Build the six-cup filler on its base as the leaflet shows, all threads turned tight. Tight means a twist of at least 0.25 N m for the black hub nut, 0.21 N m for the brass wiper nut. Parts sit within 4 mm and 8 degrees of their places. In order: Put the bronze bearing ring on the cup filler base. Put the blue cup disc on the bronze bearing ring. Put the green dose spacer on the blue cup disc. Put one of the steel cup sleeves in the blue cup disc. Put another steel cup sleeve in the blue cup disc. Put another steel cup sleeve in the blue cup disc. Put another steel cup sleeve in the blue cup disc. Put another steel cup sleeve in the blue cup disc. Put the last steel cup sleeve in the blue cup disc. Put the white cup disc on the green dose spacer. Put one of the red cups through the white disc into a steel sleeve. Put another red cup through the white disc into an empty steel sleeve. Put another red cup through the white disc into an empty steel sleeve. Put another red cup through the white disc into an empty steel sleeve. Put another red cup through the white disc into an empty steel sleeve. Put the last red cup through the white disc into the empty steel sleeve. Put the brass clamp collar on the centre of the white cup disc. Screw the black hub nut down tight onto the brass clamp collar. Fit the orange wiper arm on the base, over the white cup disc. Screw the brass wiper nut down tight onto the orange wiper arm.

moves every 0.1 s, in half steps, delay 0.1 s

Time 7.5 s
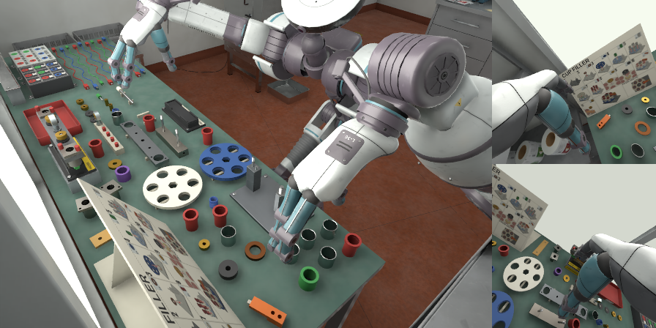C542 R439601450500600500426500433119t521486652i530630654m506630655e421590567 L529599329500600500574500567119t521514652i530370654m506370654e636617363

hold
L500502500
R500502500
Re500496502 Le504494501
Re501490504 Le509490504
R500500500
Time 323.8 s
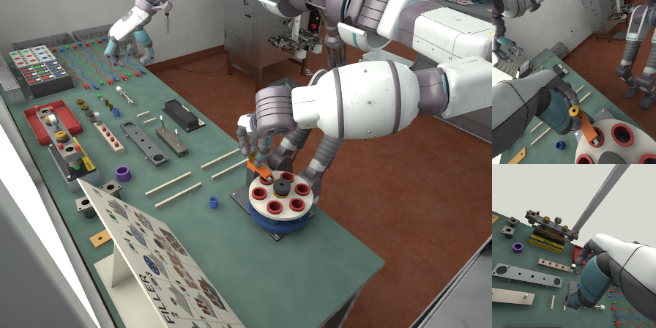C542 R415616492500600500408500460026t524526634i525590636m509554593e422568617 L511644420499600503551504414031t521468654i534416655m509416655e629563387

L500498502501432504500
L503504503501440504500e548498514
L500500502498444502500
L501498504498446502500
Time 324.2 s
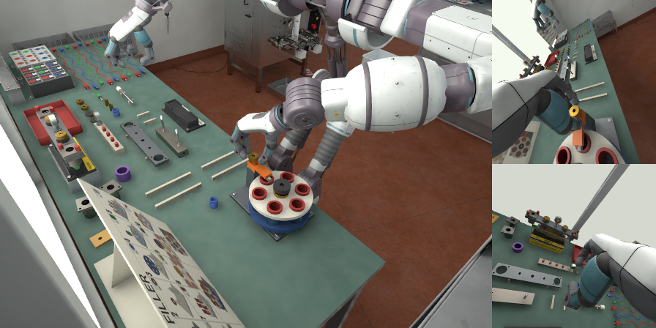C542 R415616492500600500408500460026t524526634i525590636m509554593e422567617 L511644420497600503588504452031t521468654i534416655m509416655e643563390

L501496504498448502500
L503500503498448502500
L500500502500448500500
L500500502500446500500
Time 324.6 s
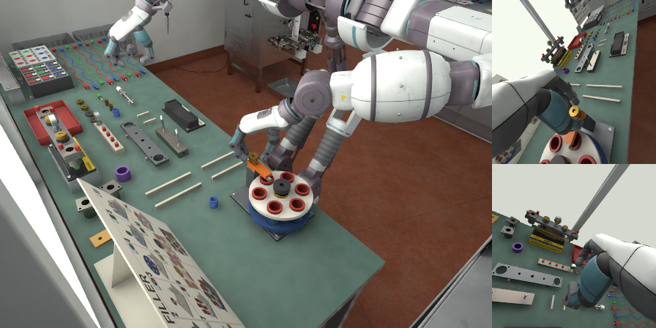C542 R415616492500600500408500460026t524526634i525590636m509554593e422568617 L511644420495600501599505491031t521468654i534416655m509416655e648564392

L498500502498442500500
L498500502498436500500
L498498502498434500500
L498500502498426500500
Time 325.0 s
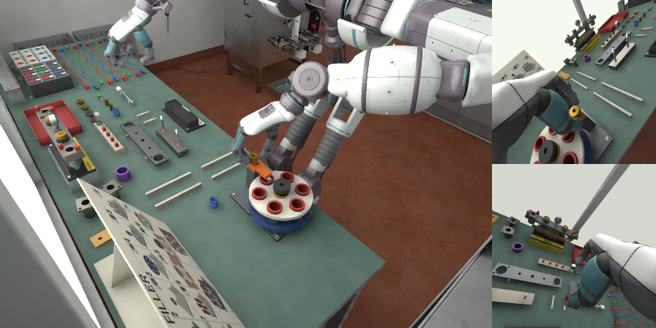C542 R415616492500600500408500460026t524526634i525590636m509554593e422568617 L511644420496600499594504534031t521468654i534416655m509416655e645565391

L498500502498416498500e394478471
L497502503498408498500
L495500503498402498500e342480478
L497500505497396497500e332486487
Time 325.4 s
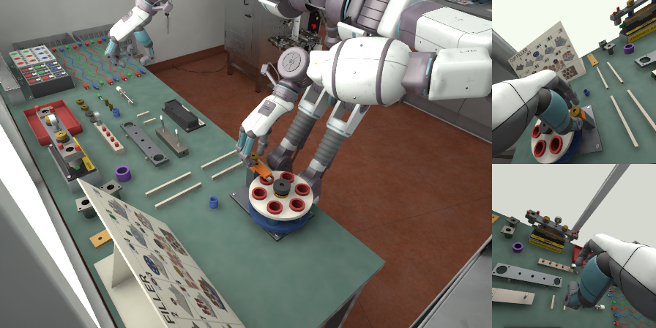C542 R415616492500600500408500460026t524526634i525590636m509554593e422568617 L511644420496600497557505582031t521468654i534416655m509416655e625562386

L498500502497392495500e336496496
L498502502499390494500e354498505
L497500503499390494500e368460516
L497498503499400494500e389426526
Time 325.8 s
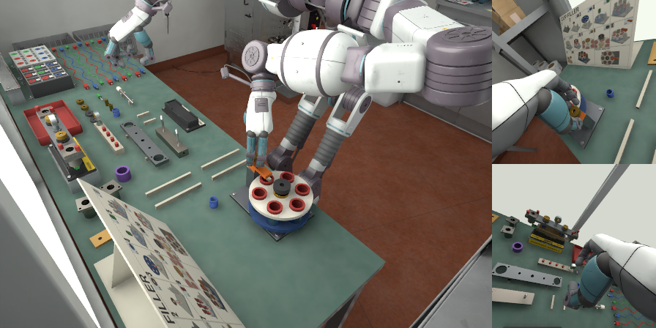C542 R415617492500600500408500460026t524526634i525590636m509554593e422568617 L511644420499600496481504598031t521468654i534416655m509416655e594561384

L498496502499440494500e435440520
L500498502499478496500
hold
hold
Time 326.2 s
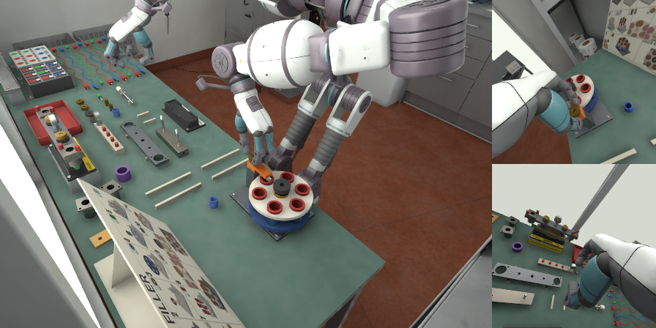C542 R415617492500600500408500460026t524526634i525590636m509554593e422568617 L510644421503600495438505578031t521468654i534416655m509416655e579551388

hold
hold
hold
hold
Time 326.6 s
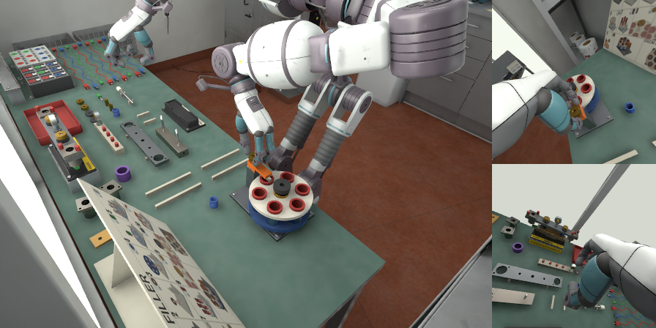C542 R415616492500600500408500460026t524526634i525590636m509554593e422568617 L511644420503600496438505578031t521468654i534416655m509416655e579551388

hold
Lt500499500m500501500
L500502500500504500500t500495500i500504500m500504500
L500500500500508500500t500494500i500505500m500506500
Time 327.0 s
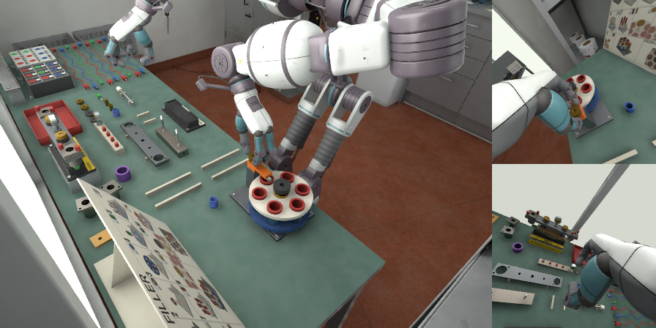C542 R415616492500600500408500460026t524526634i525590636m509554593e422568617 L511644420503600496438505578031t522468653i534416655m509416655e579551388

L500500502500510500500t500494500i500505500m500506500
L500500502500516500500t500498500i500505500m500506500
L500500500500526500500i500501500m500501500
L500500500500540500500t500495498i499503499m500502498
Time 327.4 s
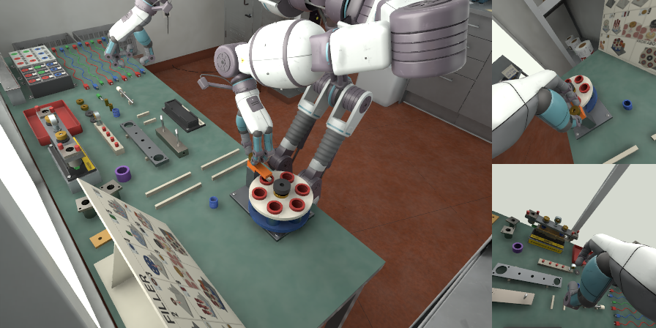C542 R415616492500600500408500460026t524526634i525590636m509554593e422568617 L511644421503600495445506583021t522463654i534421655m509422655e580551388

L500500500500568500500t500490497i499504498m499503498e552482493
L502500500500592502500
L504498499500602502500m500504499e615492492
L504498499500604502500t501490497i499504499e638500495
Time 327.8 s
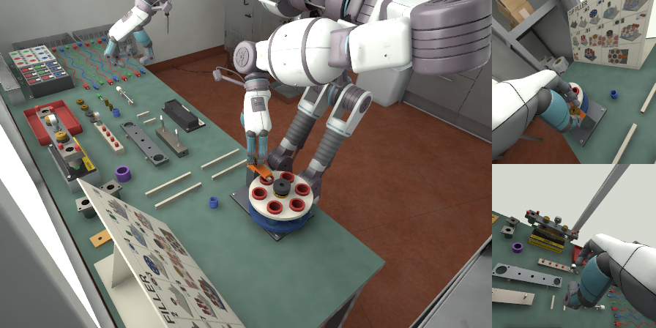C542 R415616492500600500408500460026t524526634i525590636m509554593e422567617 L510644421501600495490505599019t521462653i534422654m508422654e591549387

L502498498500604502500t501489497i499505499m500505498
L502498498501602504500e668528509
L502498498503594503500
L502498498503586503500
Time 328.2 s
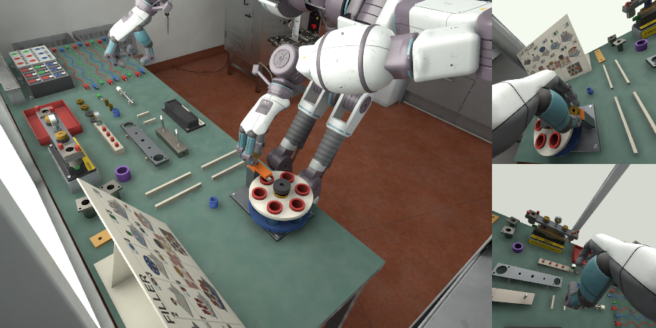C542 R415616492500600500408500460026t524526634i525590636m509554593e422568617 L511644421498600495562505578019t522462653i534422654m509423654e621551387

L500500498502578502500e601528522
L500498498502568502500
L500498498502560502500e548504514
L500498498504556501500
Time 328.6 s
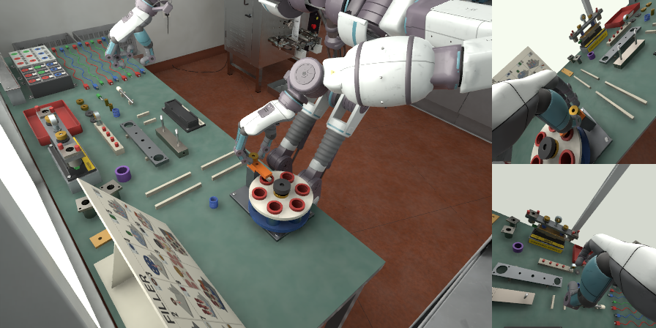C542 R415617492500600500408500460026t524526634i525590636m509554593e422569617 L511645421496600497595504530019t522461653i534422654m508423654e641556391

L500500498502552502500
L498498498502550502500e502500502
L498498498502548500500e503516497
L498500498500546500500e499524494
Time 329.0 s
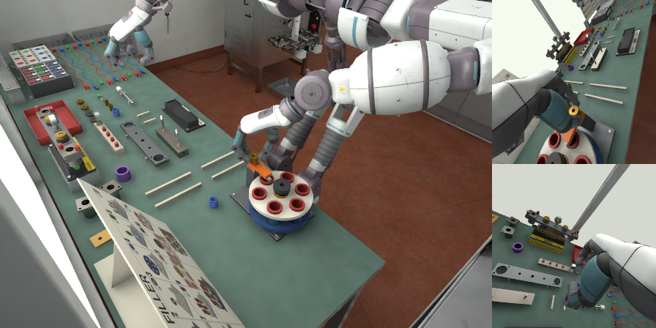C542 R415616492500600500408500460026t524526634i525590636m509554593e422568617 L511644420495600500599505490019t522461653i534422654m508423654e645554392

L498500498500548500500e494532491
L498500498500552500500e485532489
L498500500502556500500
L498500500502558500500
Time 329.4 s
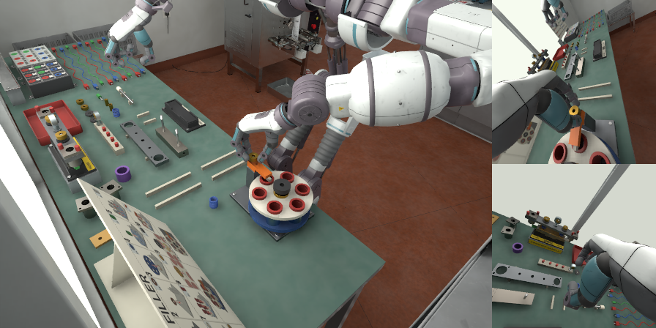C542 R415616492500600500408500460026t524526634i525590636m509554593e422568617 L511644420495600502589505456019t522462653i534422654m508423654e643560391

L498500500500566498500
L498500500500578498500
L498500500500588498500e406496479
L497500503500598498500t499489497i499505498
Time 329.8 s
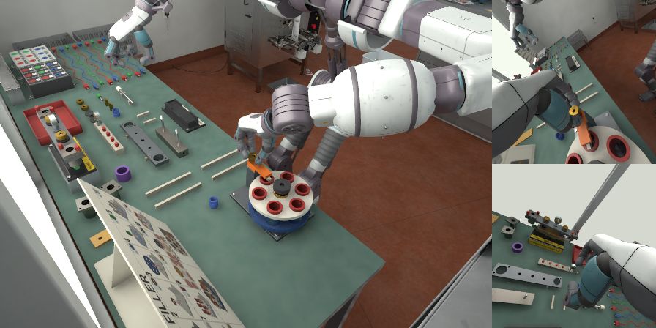C542 R415616492500600500408500460026t524526634i525590636m509554593e422568617 L511644420496600504557505418019t522462653i534422654m508423654e632563387

L497500503500604498500e372490484
L498500502499606496500
L497498503497606497500e373486498
L497500505497608497500
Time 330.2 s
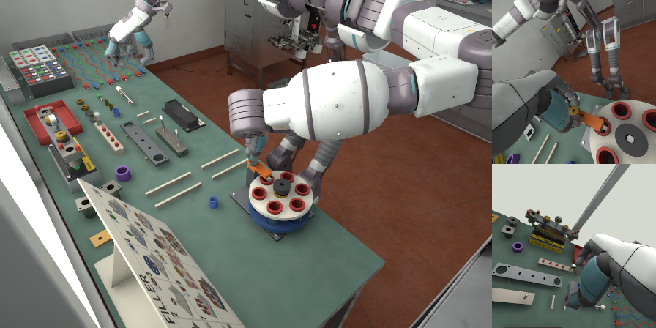C542 R415617492500600500408500460026t524526634i525590636m509554593e422568617 L510644420499600506487505401019t522462653i534422654m508423654e609562384

L499500504497608497500e386484510
L501500504497608495500e397468516
L501500504495606497500t499489498i499506499m501502500e412464519
L501500504495606497500
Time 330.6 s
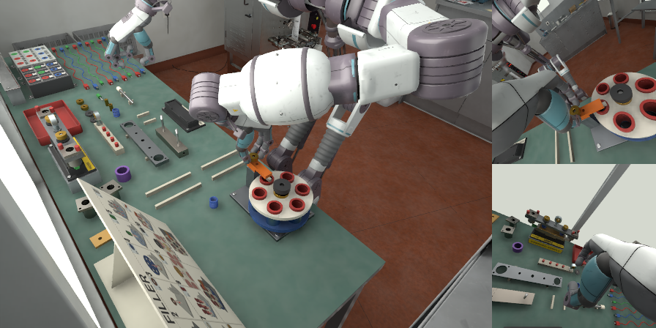C542 R415617492500600500408500460026t524526634i525590636m509554593e422568617 L510644420503600505420505440018t522462653i534422654m508425653e586557386

L502500502495598497500e452484512
L502500500495560497500
hold
hold
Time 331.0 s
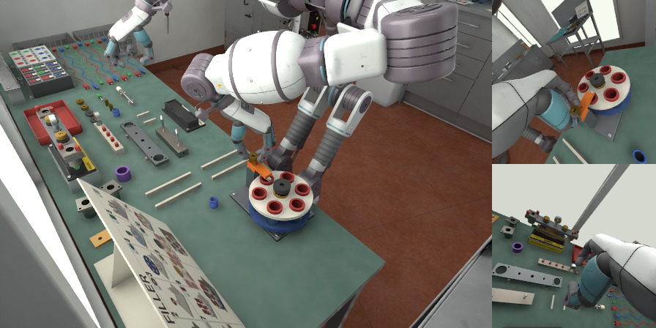C542 R415616492500600500408500460026t524526634i525590636m509554593e422568617 L510644421505600501400505500018t521461653i534421655m509424654e576553388

Lt500490497
L500500500500498500500t500495498i499503499m500501499
L500500500500494500500t501500500i500499500m500501500
L502500498500490500500t500501500m500499500
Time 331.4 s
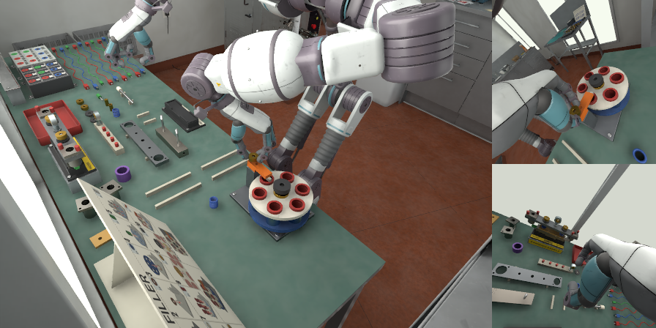C542 R415616492500600500408500460026t524526634i525590636m509554593e422568617 L510644421505600500400505501018t520461653i534421655m509423654e576553389

L502500498500484500500i500499500
L500500498500474500500t501501500i500499500m500498500
L500502498500458500500t501501500i500498500m500498500e512502498
L502502498500432500500t501505500i500494500m500494500
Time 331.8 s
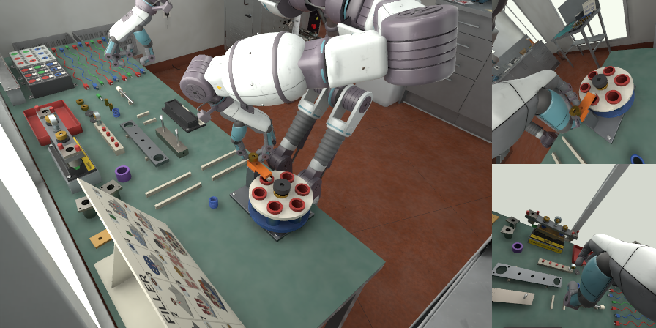C542 R415616492500600500408500460026t524526634i525590636m509554593e422568617 L510644421505600501401505488022t520463653i534420655m509422655e577555388

L501500496500408500500t501506500i500496500e554516486
L503502495500398500500t501504500i500498500e570518485
L503498495500394502500t500501500i500501500e589510487
L503494497502394502500t500499500
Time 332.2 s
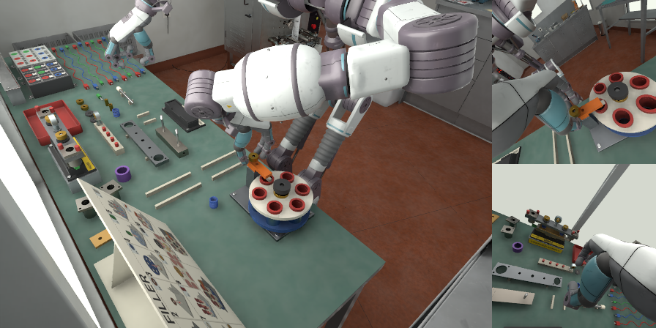C542 R415617492500600500408500460026t524526634i525590636m509554593e422568617 L510645420505600503426505433033t521469653i534415655m509416655e587557386

L506500499502394502500e611518493
L504502499502394502500e618514499
L502500500501394504500
L502496500501394504500e626502514
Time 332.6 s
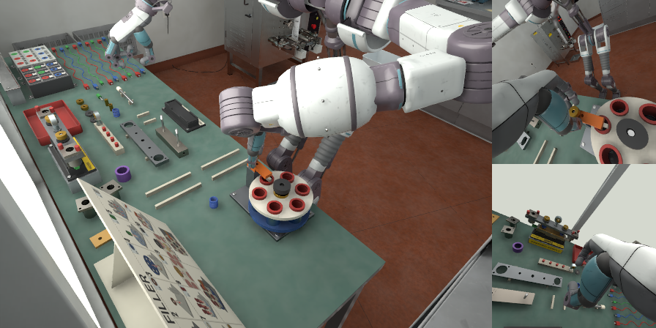C542 R415617492500600500408500460026t524526634i525590636m509554593e422568617 L511645420502600505496505400031t521468653i534416655m509416655e609560384

L506502501501398504500
L502496502501410504500
L502498502501424504500e580502520
L500500502500432502500
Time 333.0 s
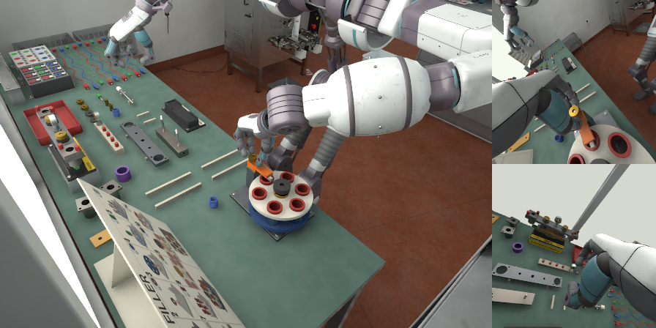C542 R415616492500600500408500460026t524526634i525590636m509554593e422568617 L511645420498600503565504424031t521468653i534416655m509416655e633560388

L500500502500438502500
L503502503498444502500
L500498502498448502500e539514510
Re498506500 L500498502498448502500e532532507
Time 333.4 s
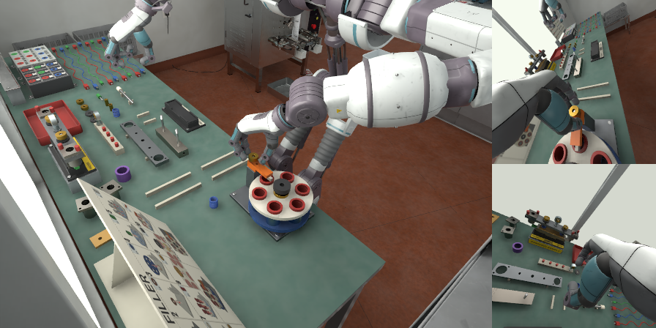C542 R415617492500600500408500460026t524526634i525590636m509554593e422567617 L511645420497600502592504462031t521468653i534416655m509416655e643559391

L500500502498446502500
L500496502498446502500
L501498504498446500500
L498500502498444500500
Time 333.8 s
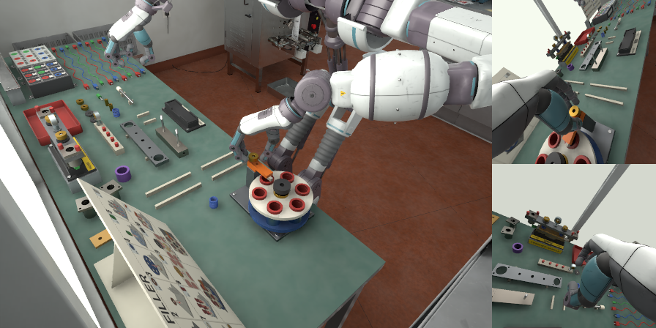C542 R415616492500600500408500460026t524526634i525590636m509554593e422568617 L511645420495600500600505501031t521468653i534416655m509416655e648564392

L498500502498438500500
L498500502498432500500
L498498502498424500500
L497500503498416500500e394480471
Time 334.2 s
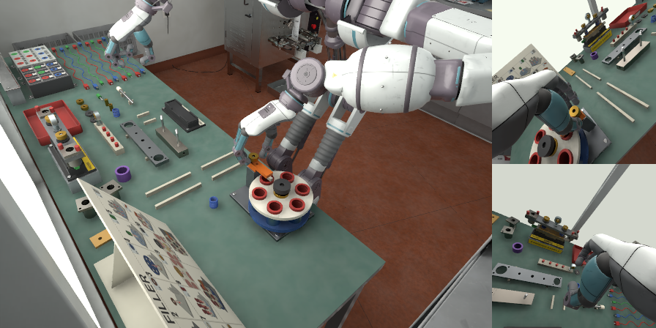C542 R415616492500600500408500460026t524526634i525590636m509554593e422568617 L511644421495600498589505546031t521468653i534416655m509416655e642565390

L497502503498408498500
L497500503499400496500e344480476
L497502503499396496500
L497500503497396497500e342496497
